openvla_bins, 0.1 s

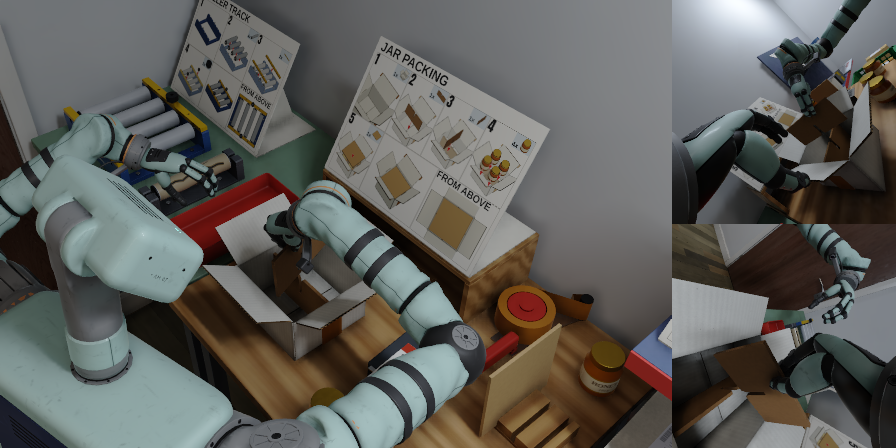R -82 38 1260, 15 48 87, -86 -36 35, 1, tips 12 31 104, 17 45 106, 4 46 105. L -255 -52 1300, 49 70 52, -85 27 45, 56, tips 13 -5 104, 18 -73 105, 4 -74 105. Base. Camera 1084, 0 -74 -68

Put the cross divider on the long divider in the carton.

128 131 130 129 128 129 0 128 128 128 128 128 128 128 128 128 128 128 128 128 128 128 178 128 128 128 128 128 128 128 128 128 128 128 128
